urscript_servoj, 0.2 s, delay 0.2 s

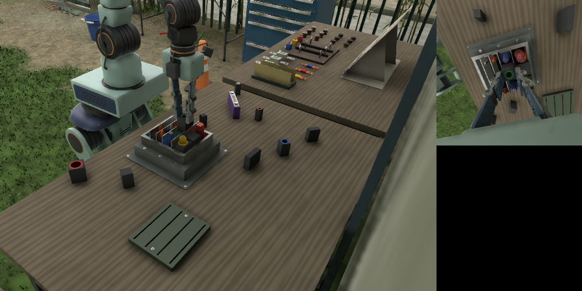R joints 3 3 -14 126 1 52 -104, 362 -100 149, 0 0 -100, 100 -5 0, 29. Torso joints 336. Base. Camera 852 -767 660, -39 70 -60, 85 52 5
servoj([0.0598, 0.0446, -0.2372, 2.1941, 0.0131, 0.9034, -1.8216])
rq_move(202)
set_torso([0.336])
set_base([0.000, 0.000, 0.0000])

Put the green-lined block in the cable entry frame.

servoj([0.0615, 0.0616, -0.2369, 2.2072, 0.0180, 0.8742, -1.8263])
rq_move(255)
